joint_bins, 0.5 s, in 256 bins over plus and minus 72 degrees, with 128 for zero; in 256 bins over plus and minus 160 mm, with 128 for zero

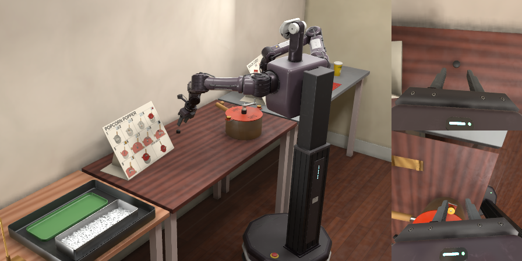R joints 119 43 -125 115 -68 12 39, 438 -192 964, 0 0 -100, -87 -49 0, 42. L joints 89 44 -115 81 -46 -18 -43, 641 293 860, 46 9 -88, 21 -98 0, 50. Torso joints 748. Base. Camera -1632 1949 2146, 71 -55 -43, -61 -79 0

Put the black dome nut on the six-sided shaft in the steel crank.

128 128 128 128 128 128 128 98 120 120 127 113 136 132 123 116 128 128 128 128
